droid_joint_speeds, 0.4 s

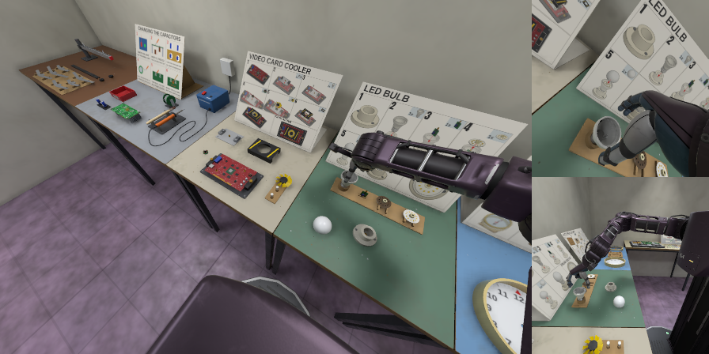R joints 95 18 -112 93 55 -69 97, 569 -6 99, 0 1 -100, 99 -15 0, 70, tips 12 -2 105, 20 80 105, 6 81 105, -8 33 55, -18 33 50. Torso joints 619. Base. Camera 114 38 551, 50 32 -80, 54 -84 0

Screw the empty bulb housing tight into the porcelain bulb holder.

[-0.05, -0.02, -0.01, -0.03, -0.05, 0.01, 0.03, 0.13, 0.000, 0.000, 0.000, 0.000, 0.000, 0.000, 0.000, 0.000, 0.000, 0.000, 0.000, 0.000, 0.000, 0.000, 0.000, 0.000, 0.000, 0.000, 0.000]
